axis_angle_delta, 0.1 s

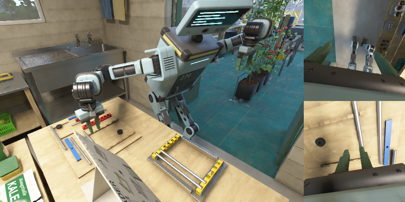R 140 -692 99, 0 1 -100, 15 -99 -1, 26. L 352 175 275, 0 0 -100, 0 -100 0, 110. Base. Camera 782 -807 597, -70 50 -51, 59 81 -2

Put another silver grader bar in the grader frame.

right position: -2.6 -1.8 -0.6; rotation: -0.71 0.66 -0.23 0.3
left position: 0.0 0.0 0.0
base: 0.0 0.0 0.0
